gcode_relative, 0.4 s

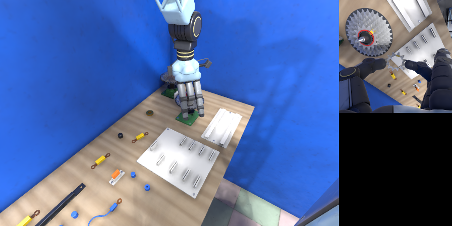R 638 -66 173, -5 -2 -100, -95 32 4, 43, tips 0 -34 158, 30 107 171, 0 32 161, -30 104 172. Camera 184 282 597, 64 -39 -66, -53 -85 -1

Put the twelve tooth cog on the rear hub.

G91 G1 X26.6 Y-32.9 Z17.3 A0.2 B-1.6 C-22.8 S27.9
